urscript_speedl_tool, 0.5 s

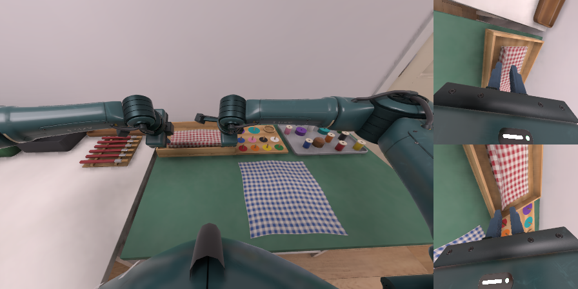R 33 336 422, -2 82 58, -4 -58 81, 18. L -183 335 417, -3 82 57, -3 -57 82, 18. Base. Camera 436, 0 66 75, 100 0 0

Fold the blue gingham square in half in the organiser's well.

speedl(in_tool([-0.084, -0.041, -0.023, 0.18, 0.00, 0.00]), a=5) # right
rq_move(137) # right
speedl(in_tool([-0.085, -0.039, -0.024, 0.17, 0.00, 0.00]), a=5) # left
rq_move(137) # left
set_base([0.000, 0.000, 0.000])
